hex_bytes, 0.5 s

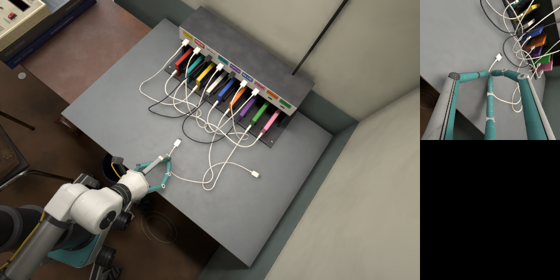R -72 827 192, 47 67 58, 88 -37 -29, 6, tips 0 -10 199, 8 5 199, -8 5 199. Base. Camera 841, 8 95 31, 100 -8 0

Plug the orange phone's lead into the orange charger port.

95886C86D7E294F797EBE8008048018008008008058047F8800800800
